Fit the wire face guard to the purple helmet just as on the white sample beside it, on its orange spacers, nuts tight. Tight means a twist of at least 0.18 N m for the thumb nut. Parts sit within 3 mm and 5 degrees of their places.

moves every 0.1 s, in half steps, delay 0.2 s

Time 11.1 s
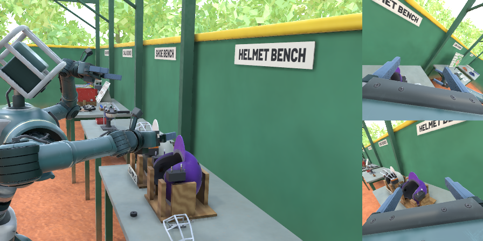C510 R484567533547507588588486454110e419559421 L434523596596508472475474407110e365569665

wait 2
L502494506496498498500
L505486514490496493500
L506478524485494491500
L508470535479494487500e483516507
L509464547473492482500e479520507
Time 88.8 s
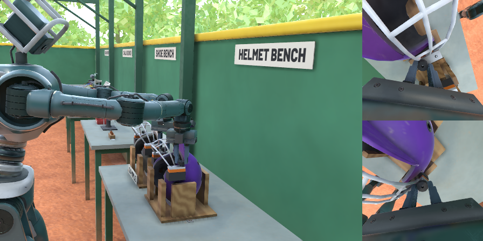C510 R503605580502600499597498474027e461546518 L482607633500600500408500540026e410552656

hold
R500500500500486500510 L498500500500486500510
R500500500500468500506 L498500500500468500507
R498500500500436500500 L500500500498434500500
R500500500498404500500 L500500500498404500500
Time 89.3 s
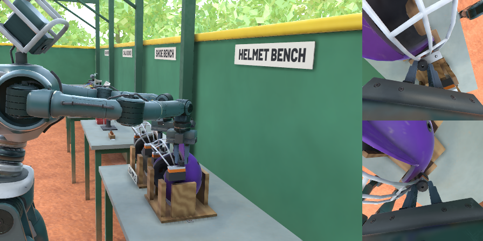C510 R503605580502600499598498481037e461546518 L482607633501600500406501534033e410552656

R500500500498390500500 L500500500500388500500
R500500500498386500500 L500500500500386500500
R500500500498386500500 L500500500500386500500
R500500500498392502500 L500500500498392500500
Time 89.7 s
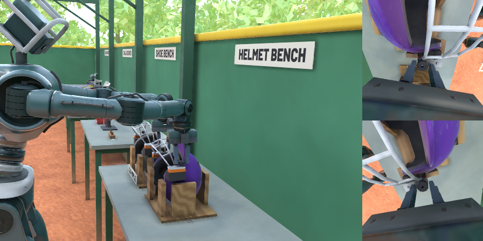C510 R503605580502600499589498546033e461545518 L482607633500600500406500467032e410553655

R500500500498432502500 L500500500498432500500
R500498500500474500500 L500500500500474500500
hold
hold
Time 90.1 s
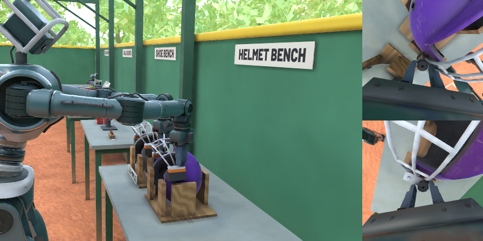C510 R503605580502600499546500589033e461545518 L482607633500600499442500419032e410554655

R500500500500514500489 L500500500500514500489
R500500502500532500500 L500500500498532500500
R500500502502566500500 L500500500498566500500e500504500
R500500500502596500500 L500500500500596500500
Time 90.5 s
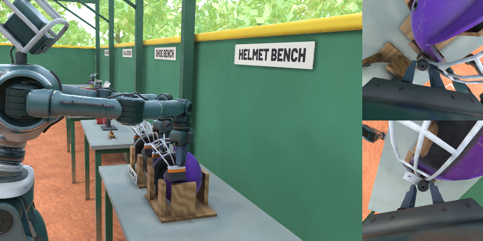C510 R503605580502600499551499586028e461545518 L482607633500600500437500422028e410554655

R500500500502612500500 L500500500500612500500
R500500500502614500496 L500500500500614500493
R500500500502614500500 L498500500500614500504
R500500500502606500500 L498500500500606500500
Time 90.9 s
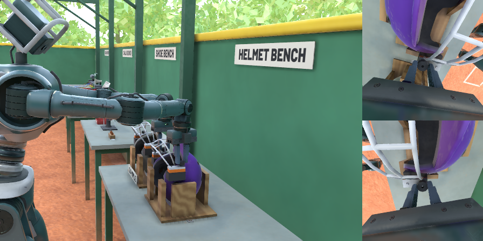C510 R503605580502600499594498534026e461546518 L482607633500600499402500479027e410554655

R500500500500570500500 L498500500500570502500
R500500500500528500500
hold
hold
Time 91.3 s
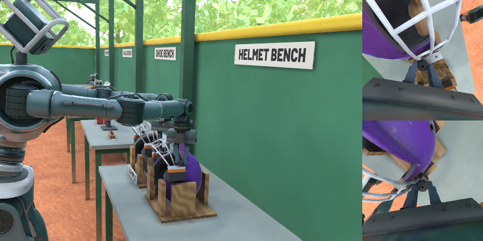C510 R503605580502600499597498474026e461546518 L482607633500600498408501539027e410552656

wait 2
R500500500500486500510 L498500500500486500510
R500500500500466500507 L498500500500468500506
R498500500500434500500 L498500500500434502500
R500500500498404500500 L500500500500404502500
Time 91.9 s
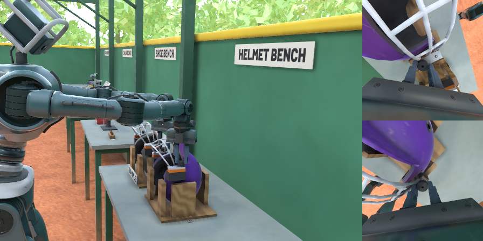C510 R503605580502600499598498480033e461546518 L482607633501600498406501534032e410553656

R500500500498390500500 L500500500500388502500
R500500500498386500500 L500500500500386500500
R500500500498386500500 L500500500500386500500
R500500500498394502500 L500500500500394500500
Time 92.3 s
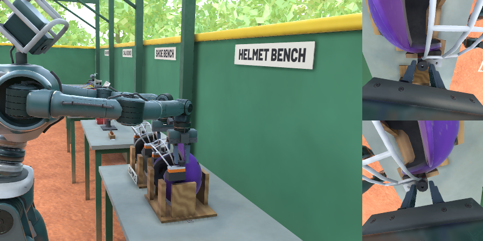C510 R503605581503600499589498546033e461545518 L482607633500600499406499466033e410554655

R500500500498432502500 L500500500500432500500
R500500500500474500500 L500500500500472500500
hold
R500498500500500500500
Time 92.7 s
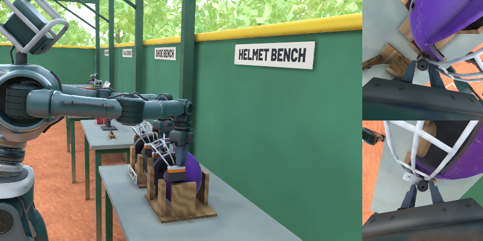C510 R503605580502600499546500589033e461545518 L482607633500600499442499419033e410554655

hold
hold
R500500500500514500489 L500500500500514500489
R500500500500532500500 L500500500500534500500
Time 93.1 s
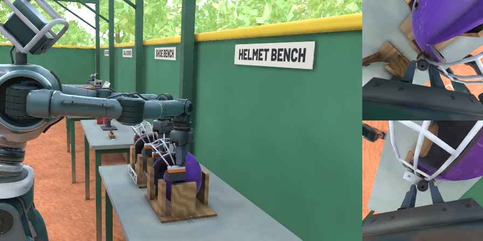C510 R503605580502600499545500589033e461545518 L482607633500600499443499418033e410554655

R500500500502566500500 L500500502500566500500
R500500500502596500500 L500500500500596500500
R500500500502612500493 L500500500500612500500
R500500500502614500504 L500500500500614500494e502500498
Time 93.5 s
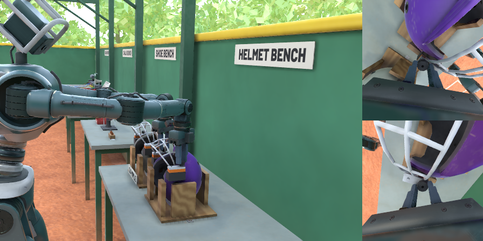C510 R503605580502600500572499569027e461545518 L482607633500600499419499442027e410553656

R498500500502614500500 L500500500500614500500
R498500500502606500500 L498500500500606500500
R500500500500570500500 L498500500500570500500
R500500500500528500500
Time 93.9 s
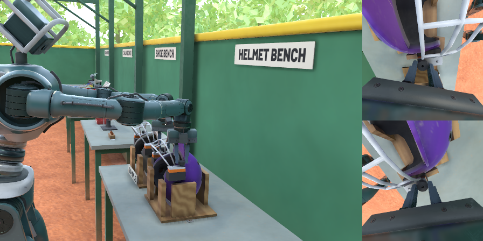C510 R503605580502600500600498495027e461546518 L482607633500600499402500519027e410553656

hold
hold
R500500500500486500510 L498500500500486500510
R500500500500468500506 L498500500500468502506
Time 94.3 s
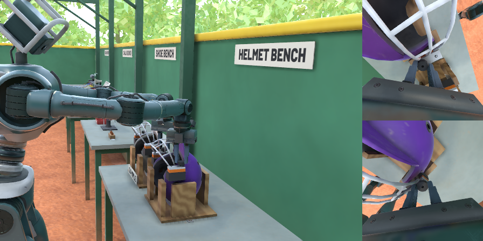C510 R503605580502600499596498474027e461546518 L482607633500600499408501539027e410553656

R500500500500434500500 L498500500500434502500
R500500500498404500500 L500500500500404500500
R500500500498390500500 L500500502500388500500
R500500500498386500500 L500500502500386502500
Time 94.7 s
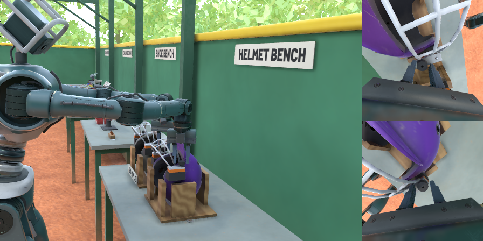C510 R503605580502600500600498507037e461546518 L482607633500600499400500507033e410553656

R500500500498386502500 L500500500500386502500
R500500500498392502500 L500502498500392500500
R500500500498430500500 L500500500500430500500
L500500500
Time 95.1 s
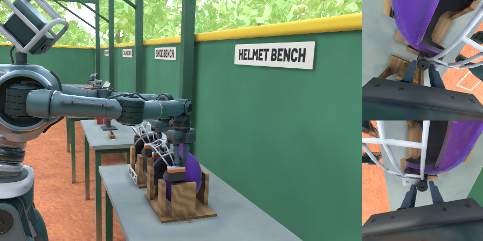C510 R503605580502600499563499577033e461545518 L482607633500600499427499432033e410554655

R500500500500496500500 L500500500500496500500
L500500500
L500500500
hold
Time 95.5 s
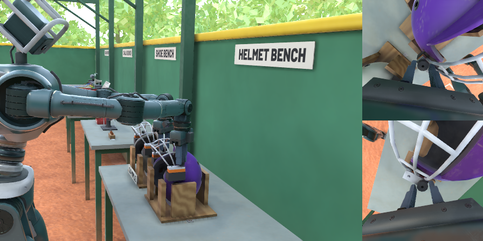C510 R503605580502600499545500589033e461545518 L482607633500600499443499418033e410555655

hold
R500500500500514500488 L500500500500514500489
R500502500500532500500 L500500500500532500500
R500502500502566500500 L500500500500566500500
R498502500502596500500 L500500500500596498500
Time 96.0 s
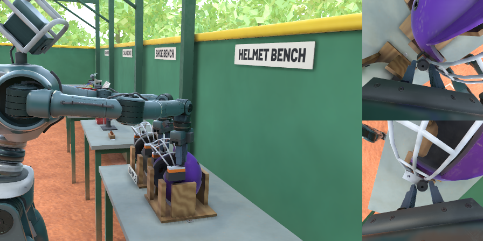C510 R503605580502600499551500586028e461545518 L482607633500600499437499422028e410554655

R500502500502612500500 L500500500500612498500
R500502500502614500493 L500500500500614500495
R500500500502614498504 L500500500500614500500
R500502500502606498500 L498500500502608500500
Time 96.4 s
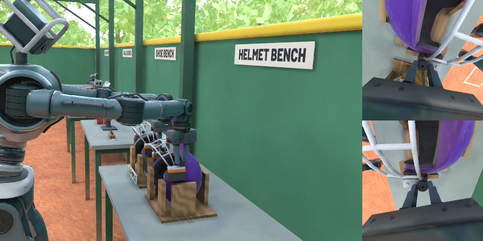C510 R503605580502600499594498534027e461546518 L482607633501600499402500479026e410553656

R500500500500570500500 L498500500502570500500
L498500500500526502500
hold
hold
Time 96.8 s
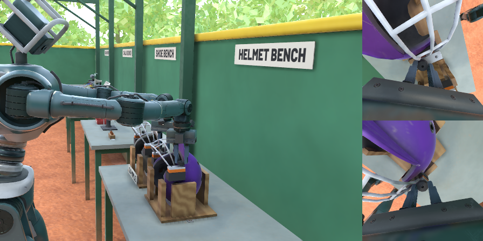C510 R503605580502600499597498474027e461546518 L482607633501600499408501539026e410552656

hold
hold
R500500500500486500510 L498500502500486500510
R500500500500468500506 L498500502500468500507
R500500500500434500500 L500500500500434500500e500508498
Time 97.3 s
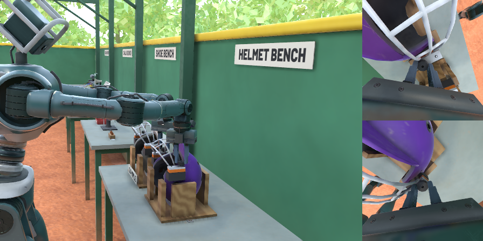C510 R503605580502600499597497477031e461546518 L482607633500600499407501537029e410552656

R500500500498404500500 L500500498500404502500
R500500500498390500500 L500500500500388502500
R500500500498386502500 L500500502500386500500
R500500500498386502500 L500500500500386500500
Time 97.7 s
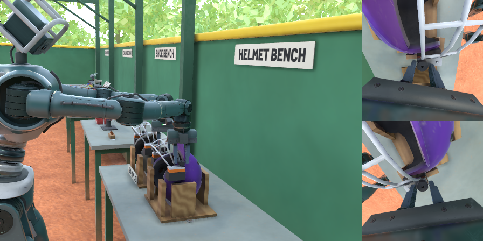C510 R503605580503600499593498537033e461545518 L482607633500600499403499476033e410553655

R500500500498392500500 L500500500500392500500
R500500502500432500500 L500500500500432500500
R500500500500474500500 L500500500500474500500
hold
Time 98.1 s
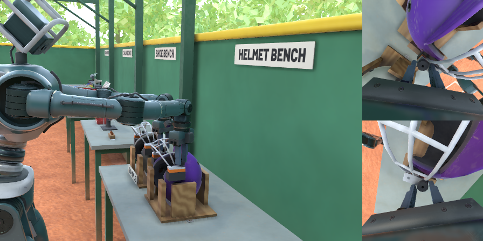C510 R503605580502600499547499588033e461545518 L482607633500600499441499420033e410554655

hold
R500500500500514500489 L500500498500514500489
R500500500500534500500 L500500498500532500500
R500500500500566500500 L500498498500566500500
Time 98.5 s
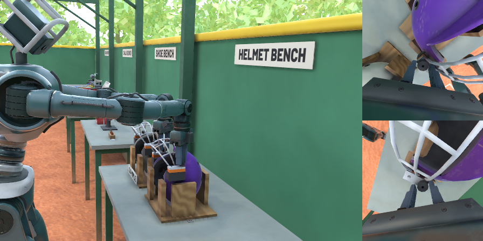C510 R503605580502600499548499588033e461545518 L482607633500600499440499420029e410554655

R500500500502596500500 L500500500500596500500
R500500500502610500500 L500500500500612500500
R500500500502614500495 L498500500500614500493e498500502
R500500500502616500500 L498500500500614500504
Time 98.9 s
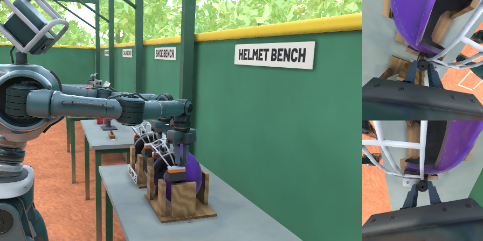C510 R503605580502600499590498544026e461546518 L482607633500600499405500469027e410553656

R500500500502608498500 L498500500500608500500
R498500500502568500500 L498498500500570502500
R500500500500526500500
hold
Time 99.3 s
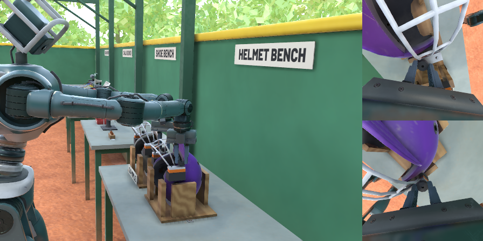C510 R503605580502600499597498476026e461546518 L482607633501600499407501538027e410553656

R500500500500500500500 L498500500500500500500
hold
hold
L500500500500500500500
hold
